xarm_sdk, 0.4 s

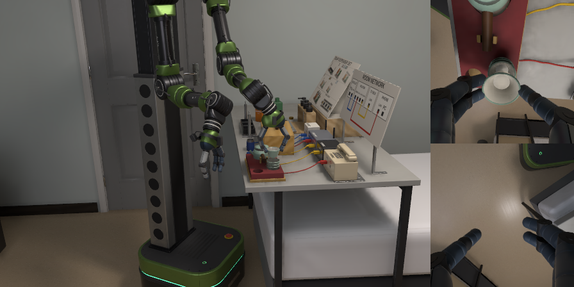R 395 -448 110, 0 0 -100, 4 100 0, 59, tips 0 -39 145, 12 37 146, -12 37 147. L 514 -156 118, 4 -7 -100, 88 47 0, 45, tips 0 31 145, 12 -31 146, -12 -31 146. Base. Camera 1064 -1633 654, -46 83 -31, 88 47 -4
right.set_servo_cartesian([394.8, -448.3, 110.5, 179.7, 0.0, 177.9])
right.set_gripper_position(396)
right.move_thumb(0.0, -38.8, 145.0)
right.move_index(11.5, 36.8, 146.4)
right.move_middle(-11.5, 37.3, 146.5)
left.set_servo_cartesian([514.1, -156.0, 117.6, -179.9, 4.8, 118.0])
left.set_gripper_position(301)
left.move_thumb(0.0, 31.1, 144.7)
left.move_index(11.5, -30.5, 146.2)
left.move_middle(-11.5, -30.8, 146.4)
base.move(0.0, 0.0, 0.0)

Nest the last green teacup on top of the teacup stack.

right.set_gripper_position(399)
right.move_thumb(0.0, -38.2, 145.1)
right.move_index(11.5, 37.1, 146.4)
right.move_middle(-11.5, 37.7, 146.5)
left.set_servo_cartesian([514.6, -154.4, 87.6, -179.8, 5.1, 118.1])
left.set_gripper_position(200)
left.move_thumb(0.0, 20.7, 142.4)
left.move_index(11.5, -21.9, 144.4)
left.move_middle(-11.5, -22.9, 145.0)
base.move(0.0, -0.1, 0.0)
